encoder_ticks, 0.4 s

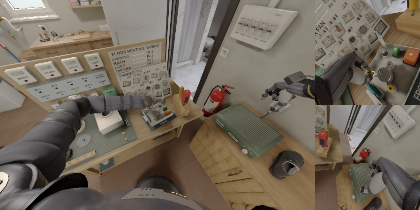R joints 79 88 -65 121 72 -75 43, 470 -401 387, 0 0 -100, 99 -14 0, 37, tips 15 11 124, 15 82 126, 6 44 74, -10 40 66, -22 39 60. L joints 67 29 -98 83 30 -63 87, 615 135 82, 1 1 -100, -98 -19 -1, 6, tips 15 -32 125, 16 -61 126, 7 -44 68, -10 -41 61, -22 -41 55. Torso joints 810. Base. Head 8 50. Camera 127 10 717, 64 9 -77, 14 -99 0
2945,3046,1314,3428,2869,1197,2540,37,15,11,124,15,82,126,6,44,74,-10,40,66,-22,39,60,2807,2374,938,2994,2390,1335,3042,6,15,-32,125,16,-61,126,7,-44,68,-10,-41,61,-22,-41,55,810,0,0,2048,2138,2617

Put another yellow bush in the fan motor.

2945,3045,1314,3428,2869,1197,2540,36,15,11,124,15,83,126,6,44,74,-10,40,66,-22,39,59,2785,2362,937,2964,2371,1357,3048,0,15,-38,124,16,-56,124,7,-44,68,-10,-41,61,-21,-41,55,810,0,0,2048,2137,2617
